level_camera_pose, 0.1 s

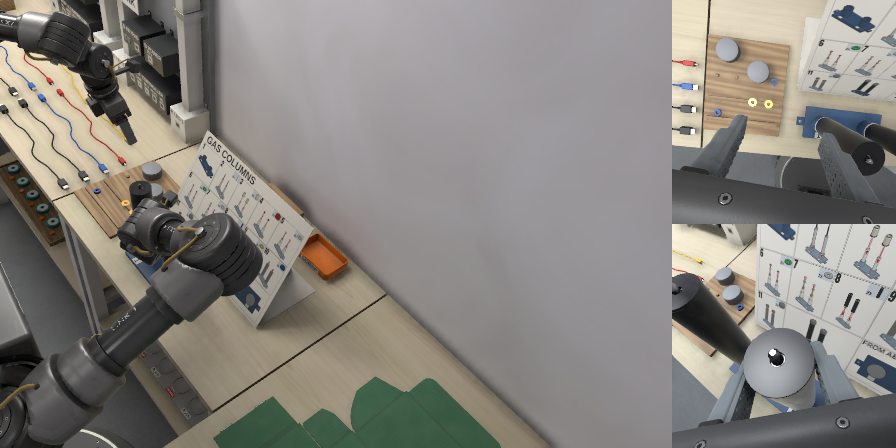R -242 1036 942, 5 65 76, 100 0 -7, 50. L -383 935 1153, 20 97 14, 58 0 -81, 69. Camera 1255, 9 72 69, 99 -13 0
R440759486505565576600500493050 L404734538520597514558500419069

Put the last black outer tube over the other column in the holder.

R440756482505565576600500493067 L404744539517598512558500419069
